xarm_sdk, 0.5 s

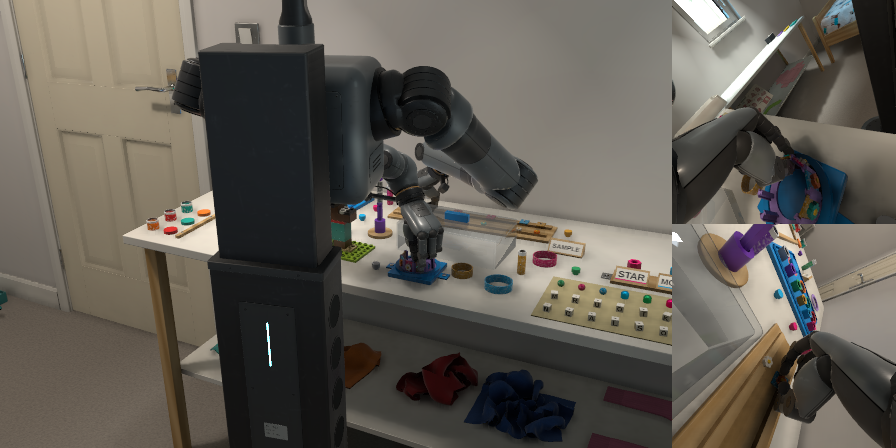R 632 -121 19, 42 -9 -90, 15 99 -3, 1, tips 17 34 108, 25 58 110, 6 44 75, -13 40 66. L 241 -192 38, -6 -7 -100, 72 68 -9, 0, tips 17 -35 123, 24 -55 125, 6 -45 64, -14 -43 56. Base. Camera -1179 -463 725, 88 29 -38, 30 -95 -3
right.set_servo_cartesian([631.8, -121.4, 19.3, -178.2, 25.4, 172.2])
right.set_gripper_position(10)
right.move_thumb(16.9, 33.5, 108.2)
right.move_index(24.9, 58.2, 109.7)
right.move_middle(5.6, 44.0, 75.2)
right.move_ring(-13.1, 40.4, 66.4)
left.set_servo_cartesian([241.4, -192.2, 38.5, -174.6, 0.8, 133.4])
left.set_gripper_position(0)
left.move_thumb(16.5, -35.0, 123.1)
left.move_index(24.2, -54.7, 125.3)
left.move_middle(5.6, -45.2, 63.8)
left.move_ring(-13.5, -42.5, 56.1)
base.move(0.0, 0.0, 0.0)

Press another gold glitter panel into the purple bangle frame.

right.set_servo_cartesian([631.9, -121.6, 18.9, -178.1, 25.3, 172.2])
right.set_gripper_position(0)
right.move_thumb(17.9, 37.5, 105.7)
right.move_index(24.9, 52.5, 106.8)
right.move_middle(5.6, 44.1, 70.4)
right.move_ring(-13.2, 40.4, 62.6)
left.set_servo_cartesian([241.3, -192.3, 38.5, -174.6, 0.8, 133.4])
left.move_thumb(19.4, -46.1, 120.0)
left.move_index(23.1, -44.5, 121.3)
left.move_middle(5.6, -45.3, 63.8)
left.move_ring(-13.4, -42.2, 56.7)
base.move(0.1, 0.0, 0.0)
